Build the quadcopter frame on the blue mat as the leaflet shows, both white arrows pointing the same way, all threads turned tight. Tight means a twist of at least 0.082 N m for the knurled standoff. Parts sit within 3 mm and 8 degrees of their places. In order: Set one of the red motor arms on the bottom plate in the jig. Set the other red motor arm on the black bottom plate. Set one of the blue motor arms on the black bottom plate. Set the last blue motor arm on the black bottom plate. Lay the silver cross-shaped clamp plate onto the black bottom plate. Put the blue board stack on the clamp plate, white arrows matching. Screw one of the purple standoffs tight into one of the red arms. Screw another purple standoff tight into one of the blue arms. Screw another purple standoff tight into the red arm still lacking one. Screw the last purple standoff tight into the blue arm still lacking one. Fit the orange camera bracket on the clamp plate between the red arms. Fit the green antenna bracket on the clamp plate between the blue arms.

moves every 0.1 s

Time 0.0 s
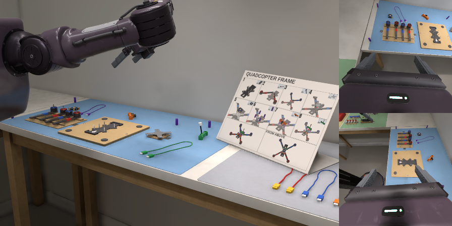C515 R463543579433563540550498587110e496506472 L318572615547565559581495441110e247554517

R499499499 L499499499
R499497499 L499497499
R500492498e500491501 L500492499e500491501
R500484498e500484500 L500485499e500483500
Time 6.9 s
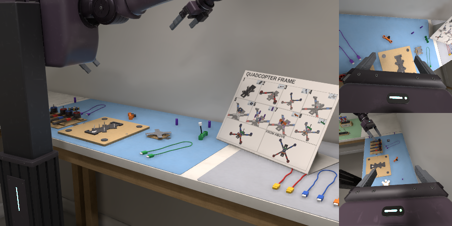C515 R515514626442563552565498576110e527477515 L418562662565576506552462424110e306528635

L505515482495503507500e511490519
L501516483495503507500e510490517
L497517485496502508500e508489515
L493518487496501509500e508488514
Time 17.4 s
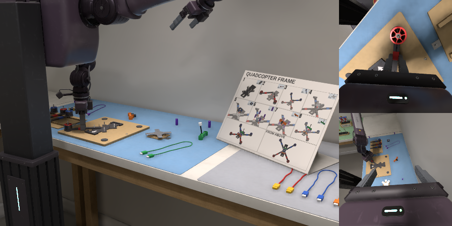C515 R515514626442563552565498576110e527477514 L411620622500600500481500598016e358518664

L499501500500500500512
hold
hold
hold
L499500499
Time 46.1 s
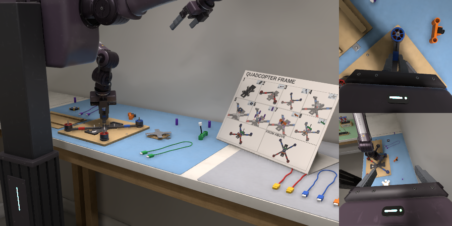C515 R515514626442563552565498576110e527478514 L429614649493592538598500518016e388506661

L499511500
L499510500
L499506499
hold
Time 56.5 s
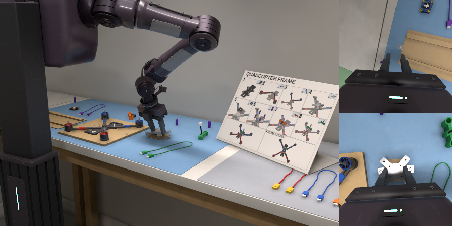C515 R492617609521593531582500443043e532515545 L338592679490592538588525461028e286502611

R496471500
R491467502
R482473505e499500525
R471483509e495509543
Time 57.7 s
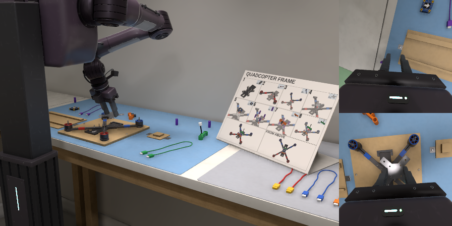C515 R440604625522593531582499443043e493511608 L337592679490592538588525461028e286502611

R471509507e462488520
R484515504e474492512
R494514501e486498505
R498508499e496500502
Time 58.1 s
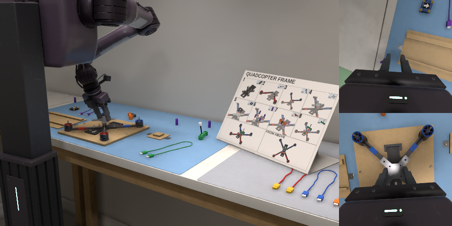C515 R433610626522593531582499443043e481507614 L338592679490592538588525461028e286502611

R500504498
R500503499
hold
hold
hold
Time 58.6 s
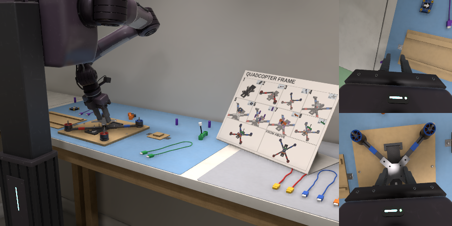C515 R433611626522593531582500443043e480508614 L338592679490592538588525461028e286502611

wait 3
R501499498
hold
hold
R501500499
R500502501
R500504503
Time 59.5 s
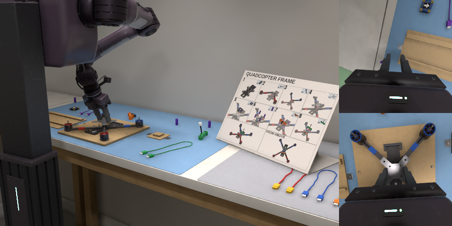C515 R433612627522593531582500443043e480508614 L338592679490592538588525461028e286502611

R499505502
R499505500500500501500
R500506499
R501508498
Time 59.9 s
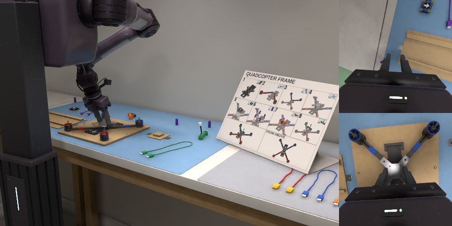C515 R433614628521593531582500443043e480510614 L338592679490592538588525461028e286502611

R501509498
R501509499
hold
R500501499
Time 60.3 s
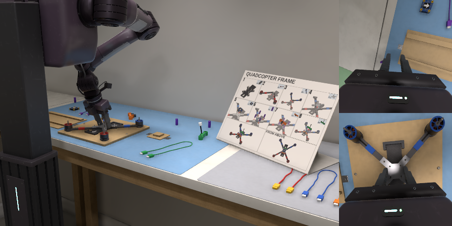C515 R433618627521593531582500443043e480512613 L338592679490592538588525461028e286502611

hold
hold
R500501499500500500514 L507501505500501499530e504494513
R500499499 L515504513499503497500e507490524
R500492499 L526507522499504494500
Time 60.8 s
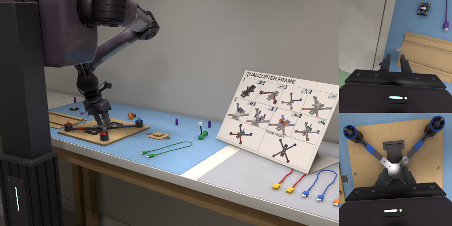C515 R433617627521593531582500443050e480511613 L341593682493593537588523459028e288500616

R501483499 L535509530499505492500
R505474497e504480502 L542512536499507491500
R511469495e503468502 L547513539499508490500
R521474493499500499500e511469498 L546512538500507490500
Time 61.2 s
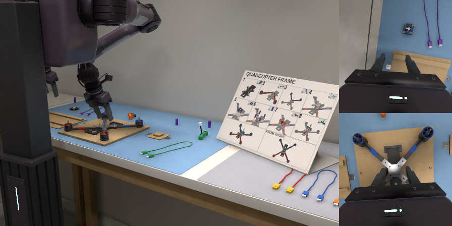C515 R435607627521593531582500443057e482503614 L358599698509593535586511450058e297497636

R531482490498499498500 L543512535500506490500e531503534
R544488486498499498500 L534514527500505492500
R554492483498499497500 L524516519500504494500
R558494482497499497500 L513518511
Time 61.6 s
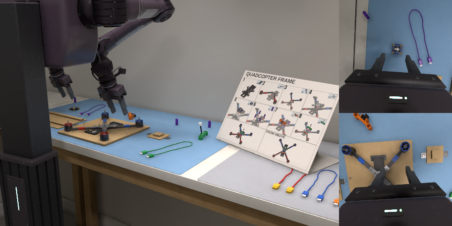C515 R454601623524593528583496445057e497494608 L373606712523591534583500444058e309499648

R560494481497499497500 L505520504501501499500
R560493480497499497500 L501515500
R560493478497498497500 L500508498
R559494476497498497500
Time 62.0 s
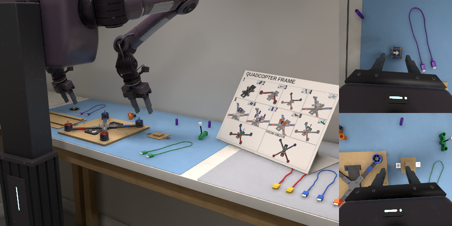C515 R477599616527593525584490446057e518486589 L374613713524591534582500443058e312501651

R557494473497499498500
R552494471497499498500 L500499499
R547494471497499497500e521499430
R545494471497499497500e516514419
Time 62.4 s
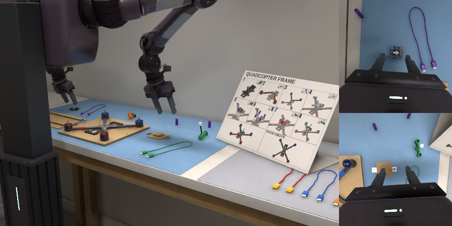C515 R504596604530593521585484449057e532483558 L374613713524591534582500443058e312501651

R544495469497499497500e505523408 L499499499
R543495467498499497500e493530408
R541495467498499498500e480535414
R540495468497499498500e473534428
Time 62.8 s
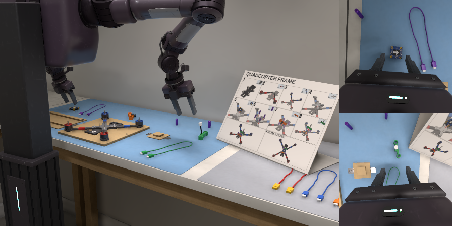C515 R523594591533593518585480451057e530496517 L374613713524591534582500443058e312501651

R538496469497499498500e472523446
R537496470497499498500e477506462
R529496476498499498500e484496477
R520496485499499498500e491496487
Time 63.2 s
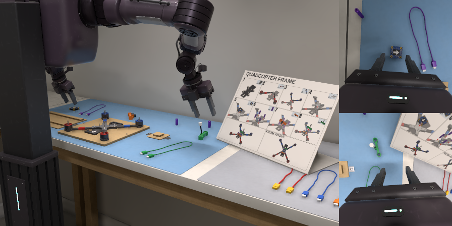C515 R538593580534593516585476453057e520501498 L374613713524591534582500443058e313501652

R510498492e496500495
R503499497
hold
hold
hold
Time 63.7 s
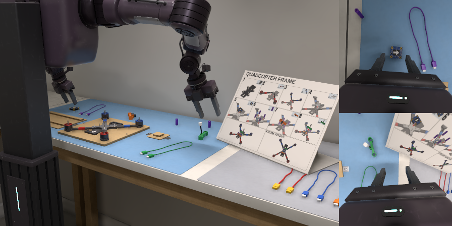C515 R541592578535592515585475454057e518501496 L374613713524591534582500443058e313501652

hold
R499500500
R498500500
L498500500
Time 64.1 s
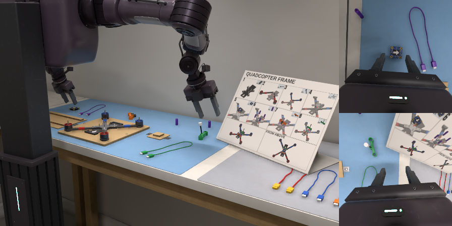C515 R541592578535592515585475454057e519501496 L374613713524591534582500443058e313501652

R499499499
L499499499
hold
L502503500
L504509502
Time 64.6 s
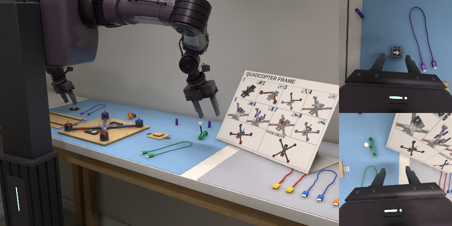C515 R541592578535592515585475454057e519501496 L374614713524591534582500443058e313501652

L506512503
L506512503
L504511503
L502510503
